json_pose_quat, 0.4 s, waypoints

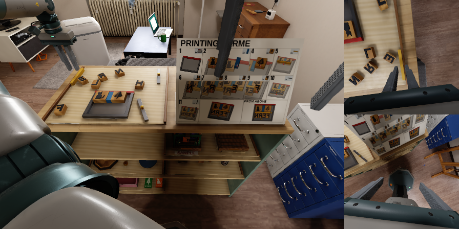R 359 42 333, 0 0 -100, 0 -100 0, 128. L 417 831 69, 0 0 -100, -55 84 0, 24. Base. Camera 120 48 470, 56 38 -73, 56 -83 0
{"right": {"position": [0.359, 0.042, 0.333], "rotation": [0.000, 1.000, 0.000, -0.001], "gripper": 0.128}, "left": {"position": [0.417, 0.831, 0.069], "rotation": [0.001, 0.286, -0.958, 0.002], "gripper": 0.024}, "base": [0.000, 0.000, 0.000]}

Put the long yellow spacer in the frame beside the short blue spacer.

{"right": {"rotation": [0.001, 1.000, 0.000, -0.002]}, "left": {"position": [0.418, 0.832, 0.034], "rotation": [0.001, 0.286, -0.958, 0.001]}}
